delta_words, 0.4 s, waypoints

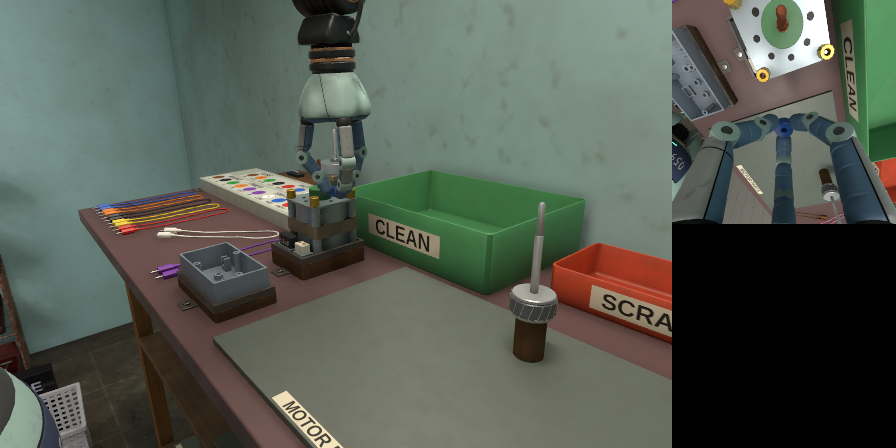R -4 153 634, 0 100 0, 97 0 -23, 15, tips 0 -15 146, 13 7 146, -14 8 146. Base. Camera 300, -1 31 95, 100 5 0

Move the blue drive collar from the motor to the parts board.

R right 26 down 48 near 80 cw 17 close 14t500507497i490494494m511494494 B500500500
